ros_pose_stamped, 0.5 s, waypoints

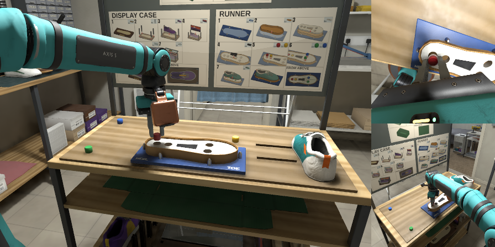R 424 -291 88, 0 0 -100, 18 -98 0, 23. Camera -354 -292 423, 92 -11 -37, -12 -99 -1
pose: {position: {x: 0.4239, y: -0.2908, z: 0.0877}, orientation: {x: 0.996, y: 0.090, z: 0.000, w: 0.001}}
gripper: {position: 0.0234}

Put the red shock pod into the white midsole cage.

pose: {position: {x: 0.4244, y: -0.2913, z: 0.0605}, orientation: {x: 0.996, y: 0.090, z: 0.000, w: 0.001}}
gripper: {position: 0.0148}
